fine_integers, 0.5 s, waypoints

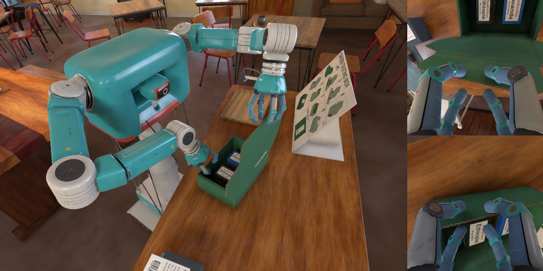R 399 -68 78, 9 37 -92, 68 66 33, 39, tips 0 -26 123, 26 0 123, 0 26 123, -27 0 123. L 562 16 296, 8 -36 -93, -67 66 -32, 38, tips 0 26 123, 26 0 123, 0 -26 123, -26 0 123. Base. Camera 768 -484 719, -49 56 -67, 79 60 -8
39925,-6790,7835,-11306,-28085,-6026,3912,0,-2644,12320,2590,0,12278,0,2608,12311,-2672,0,12298,56233,1641,29635,11215,-28123,5795,3832,0,2602,12286,2586,0,12316,0,-2570,12335,-2634,0,12300,0,0,0

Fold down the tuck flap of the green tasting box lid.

39949,-6833,5993,-11367,-28088,-6049,3669,0,-2394,12322,2406,0,12283,0,2370,12315,-2427,0,12295,56169,1701,27780,11238,-28120,5794,3695,0,2425,12294,2367,0,12326,0,-2362,12337,-2422,0,12310,4,1,0
